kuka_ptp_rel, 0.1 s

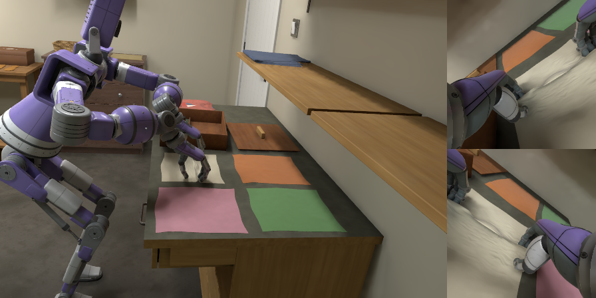R joints 98 80 -76 122 52 -56 51, 500 -308 14, 1 0 -100, 100 2 1, 34, tips 16 28 123, 21 74 125, 4 78 125, -12 78 122. L joints 111 4 -90 100 39 -95 95, 497 -119 13, 1 0 -100, -100 -2 -1, 21, tips 17 -35 121, 21 -69 124, 4 -74 124, -12 -77 122. Torso joints 312. Base. Camera 436 -1433 585, 13 92 -38, 99 -11 9

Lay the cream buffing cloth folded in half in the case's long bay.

R: GRIP(57.3)
R: SET_thumb({thumb_x -0.3, thumb_y -3.3, thumb_z 0.2})
R: SET_index({index_x 0.0, index_y 1.7, index_z 0.2})
R: SET_middle({middle_x 0.0, middle_y 1.1, middle_z 0.2})
L: GRIP(56.2)
L: SET_thumb({thumb_x 0.0, thumb_y 2.7, thumb_z 0.3})
L: SET_index({index_x 0.0, index_y -2.5, index_z -0.1})
L: SET_middle({middle_x 0.0, middle_y -1.5, middle_z 0.2})
